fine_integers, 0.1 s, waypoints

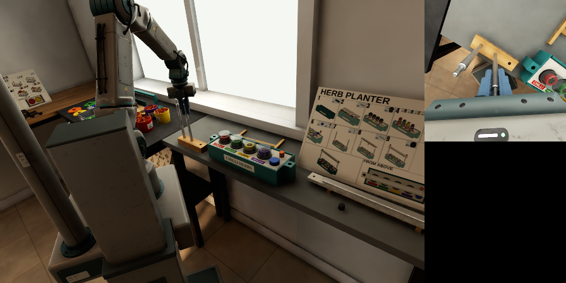R 448 -239 181, 1 0 -100, -40 -92 0, 11. Base. Camera -617 -125 624, 85 -17 -50, -27 -95 -14
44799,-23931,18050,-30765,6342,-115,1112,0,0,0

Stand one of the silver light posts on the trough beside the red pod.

43627,-25169,23015,-30769,6345,-138,0,32,-4,3
